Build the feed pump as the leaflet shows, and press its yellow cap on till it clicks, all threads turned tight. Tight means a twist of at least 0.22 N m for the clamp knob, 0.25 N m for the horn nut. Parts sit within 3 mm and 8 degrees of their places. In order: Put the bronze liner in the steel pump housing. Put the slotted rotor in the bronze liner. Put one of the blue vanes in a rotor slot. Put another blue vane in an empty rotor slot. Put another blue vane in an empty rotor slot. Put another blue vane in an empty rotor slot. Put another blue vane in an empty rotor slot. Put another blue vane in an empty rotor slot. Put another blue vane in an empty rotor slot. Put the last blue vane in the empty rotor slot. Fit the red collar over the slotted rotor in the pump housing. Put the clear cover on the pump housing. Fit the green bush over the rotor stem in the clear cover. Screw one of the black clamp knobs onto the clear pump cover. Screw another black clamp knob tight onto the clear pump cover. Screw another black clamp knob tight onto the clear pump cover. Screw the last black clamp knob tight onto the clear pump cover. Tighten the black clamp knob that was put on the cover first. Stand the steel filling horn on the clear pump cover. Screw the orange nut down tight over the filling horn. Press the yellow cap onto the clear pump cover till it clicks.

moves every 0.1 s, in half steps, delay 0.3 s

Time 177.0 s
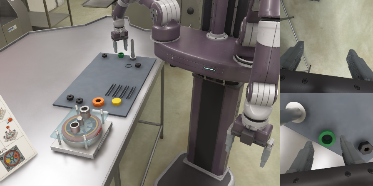C534 R464689657500600499410500456058e488587610 L572657402500600500579500439094e581536430

hold
hold
R500498498500500500460
R500498498500500500460
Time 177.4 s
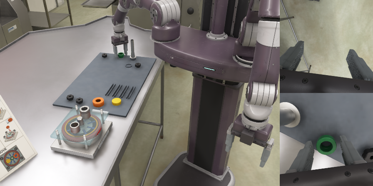C534 R463695657500600499410500456058e487593610 L572657402500600500579500439094e581536430

R502498498500500500460
R502496498500500500490
R502496500500500500490
R500498500500500500490
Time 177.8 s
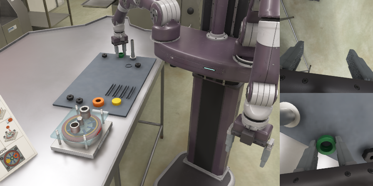C534 R463695657500600499410500456040e487593610 L572657402500600500579500439094e581537430

R500498498
hold
hold
hold
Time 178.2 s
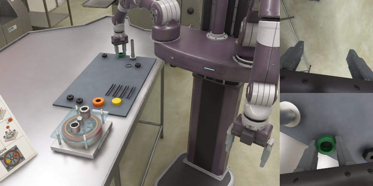C534 R463695657500600499410500456040e487593610 L572657402500600500579500439094e581536430

hold
R501478496
R500460486500496500500
R494460453500488500500
R486468418500482500500
R483474399500478500500
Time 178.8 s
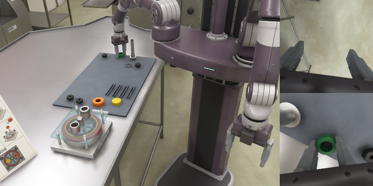C534 R463693657500600499410500456040e487591609 L572657402500600500579500439094e581537430

R480478391498474500500
R480480389498470500500
R480480391498468500500
R480480393498468500500
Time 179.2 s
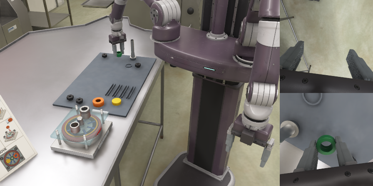C534 R461686642500600501416500445040e484575604 L572657402500600500579500439094e581537430

R478482390498466500500
R476482392498464500500
R473480396498462500500
R469480399498462500500
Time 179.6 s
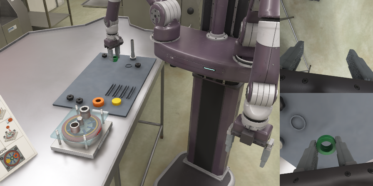C534 R456682618500600500431500428040e478564592 L572657402500600500579500439094e581536430

R466482405498462500500
R463484411498462500500
R459484414498462500500
R461484412498462500500
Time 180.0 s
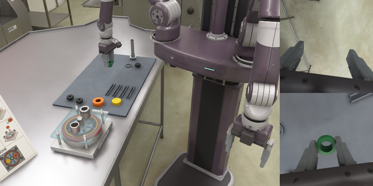C534 R450678596500600501454501411040e471557579 L572657402500600500579500439094e581536430

R463482413498460502500
R469482411498460502500
R474484408500462500500
R478484404500462500500
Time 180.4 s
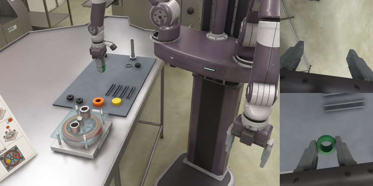C534 R442675577501600500480501402040e466553565 L572657402500600500579500439094e581536430

R482484405498462500500
R488484406498462502500
R492484404498460502500
R500484405498460500500
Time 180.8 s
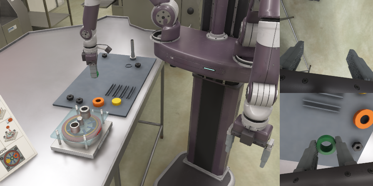C534 R436672557501600501510501400040e463550551 L572657402500600500579500439094e581536430

R504482404498462500500
R508482404498462500500
R512482405498462500500
R510482405498462500500
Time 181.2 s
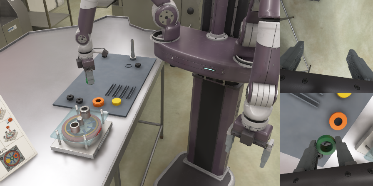C534 R434669536500600501538501408040e463548537 L572657402500600500579500439094e581536430

R505482402498462500500
R497482397498462500500
R491480394498462498500
R488480392498464498500
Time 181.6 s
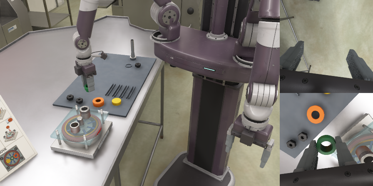C534 R436665516500600501563501422040e467546524 L572657401500600500579500439094e581536430

R486484393498466500500
R485502401498470502500
R487522416498474500500
R491536446498484500500
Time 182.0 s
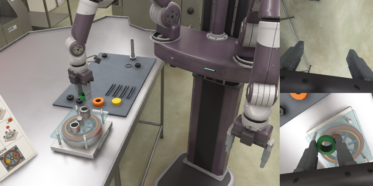C534 R434661493501600501582500442040e469547511 L572657401500600500579500439094e581536430

R495536477
R501524496
hold
hold
